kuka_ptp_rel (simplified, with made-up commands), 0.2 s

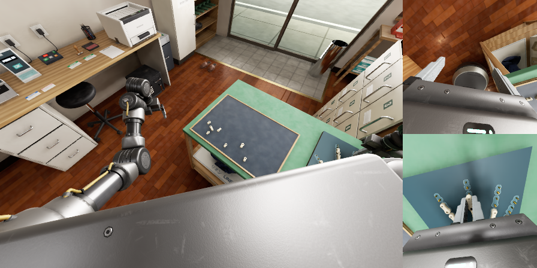R joints 76 92 -117 60 -53 20 -64, 203 -813 47, 0 0 -100, -78 -63 0, 12. L joints 38 -10 0 74 -20 -113 24, 614 154 70, 0 0 -100, 0 -100 0, 110. Torso joints 762. Base. Camera 116 -14 662, 50 -10 -86, -20 -98 0

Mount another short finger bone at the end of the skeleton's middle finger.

R: PTP_REL {A1 -0.44, A2 -0.38, A3 -0.49, A4 -0.38, A5 0.81, A6 0.53, A7 0.36}
R: GRIP(0.0)
L: PTP_REL {A1 0.03, A2 0.01, A3 -0.02, A4 -0.08, A5 0.01, A6 0.03, A7 0.01}
